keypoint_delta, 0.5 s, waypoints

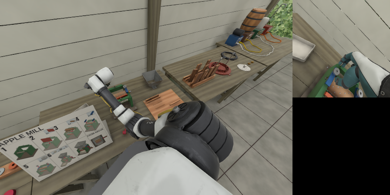R -290 540 486, 0 100 0, -64 0 77, 42, tips 15 18 124, 24 75 125, 6 75 125, -10 40 66, -21 39 59. Base. Head -50 51. Camera 1495, 1 79 62, 100 -1 0

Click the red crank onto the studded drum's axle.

R563465501490498494508500496t500499500i500500500m500500500r500500500l500500500 B500500500 E500500
